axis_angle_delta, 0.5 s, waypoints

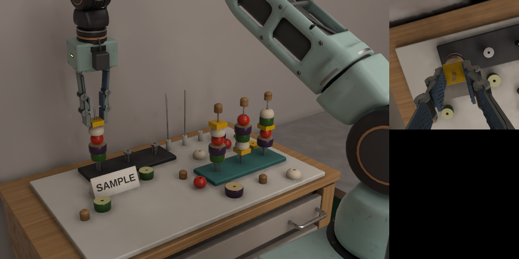R 688 160 167, 12 1 -99, 8 -100 0, 29. Base. Camera -242 476 517, 78 -50 -37, -54 -84 0

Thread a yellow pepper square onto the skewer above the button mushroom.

position: -0.1 0.0 -0.3; rotation: -0.11 0.99 0.03 0.4; gripper: 4.3
base: 0.0 0.0 0.0
